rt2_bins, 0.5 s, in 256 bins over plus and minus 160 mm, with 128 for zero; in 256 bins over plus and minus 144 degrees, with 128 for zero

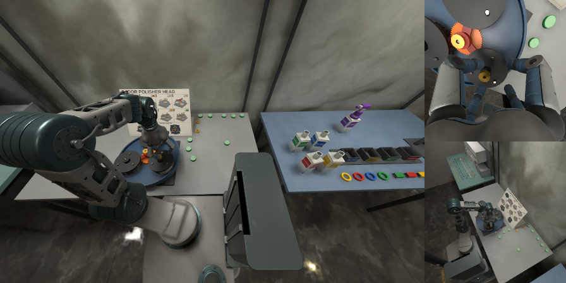R 192 -318 165, 0 0 -100, -95 30 0, 68, tips 0 -44 157, 43 0 157, 0 43 158, -43 0 157. Base. Head -90 52. Camera -60 88 744, 0 -62 -79, -100 0 0

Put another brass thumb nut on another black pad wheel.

0 103 91 129 128 128 161 147 128 128 128 128 128 128 128 128 128 128 128 128 128 128 128 128 128
